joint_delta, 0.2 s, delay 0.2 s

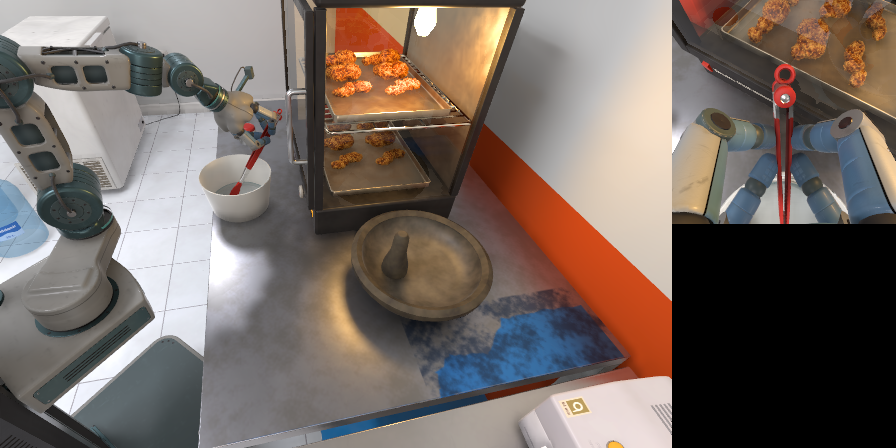R joints -42 70 -7 114 -7 30 127, 611 -71 191, 64 -22 -73, -69 -57 -44, 20, tips 0 -20 152, 18 0 152, 0 20 152, -19 0 151. Torso joints 517. Camera -7 -674 670, 62 37 -69, 54 -84 4

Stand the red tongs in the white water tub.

R506481539495515490498485t501520488i471489479m507495498r515488491
